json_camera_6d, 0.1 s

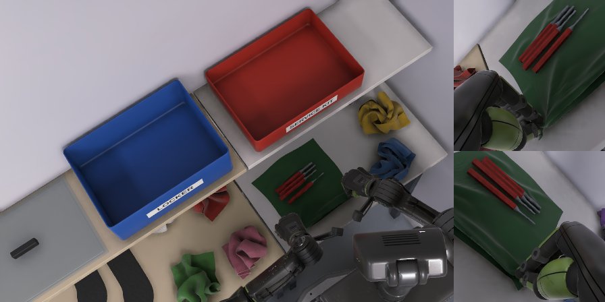R 381 128 1962, 10 36 93, -68 -66 33, 0, tips 13 44 124, 23 45 124, 4 51 126, -13 47 122, -28 49 109. L 205 246 1933, 9 37 93, 40 84 -37, 0, tips 14 -40 125, 23 -49 125, 5 -47 125, -12 -47 122, -27 -49 109. Base. Camera 1932, -10 -37 -92
{"right": {"position": [0.381, 0.128, 1.962], "rotation": [-0.728, 0.662, -0.178, -0.678, -0.657, 0.330], "gripper": 0.000, "thumb": [0.013, 0.044, 0.124], "index": [0.023, 0.045, 0.124], "middle": [0.004, 0.051, 0.126], "ring": [-0.013, 0.047, 0.122], "little": [-0.028, 0.049, 0.109]}, "left": {"position": [0.205, 0.246, 1.933], "rotation": [0.912, -0.404, 0.076, 0.402, 0.837, -0.372], "gripper": 0.000, "thumb": [0.014, -0.040, 0.125], "index": [0.023, -0.049, 0.125], "middle": [0.005, -0.047, 0.125], "ring": [-0.012, -0.047, 0.122], "little": [-0.027, -0.049, 0.109]}, "base": [0.000, 0.000, 0.000]}

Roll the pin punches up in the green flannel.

{"right": {"position": [0.377, 0.120, 1.954], "rotation": [-0.728, 0.662, -0.177, -0.678, -0.657, 0.330], "gripper": 0.000, "thumb": [0.017, 0.064, 0.114], "index": [0.020, 0.037, 0.120], "middle": [0.005, 0.044, 0.122], "ring": [-0.013, 0.047, 0.122], "little": [-0.028, 0.050, 0.109]}, "left": {"position": [0.201, 0.236, 1.926], "rotation": [0.911, -0.406, 0.074, 0.402, 0.835, -0.376], "gripper": 0.000, "thumb": [0.017, -0.063, 0.115], "index": [0.020, -0.036, 0.120], "middle": [0.005, -0.042, 0.123], "ring": [-0.012, -0.047, 0.122], "little": [-0.028, -0.049, 0.109]}, "base": [0.000, 0.000, 0.000]}
